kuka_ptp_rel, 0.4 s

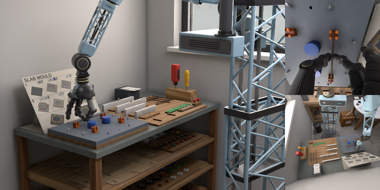R joints -32 69 14 88 -35 30 57, 590 453 936, 1 -6 -100, 98 21 0, 0, tips 0 -13 175, 30 95 176, 0 10 177, -30 95 176. Torso joints 831. Base. Camera -1216 1608 1543, 75 -63 -23, -64 -76 -1

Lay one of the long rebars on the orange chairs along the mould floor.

PTP_REL {A1 -0.05, A2 1.13, A3 -0.06, A4 -0.75, A5 -0.51, A6 -0.31, A7 0.32}
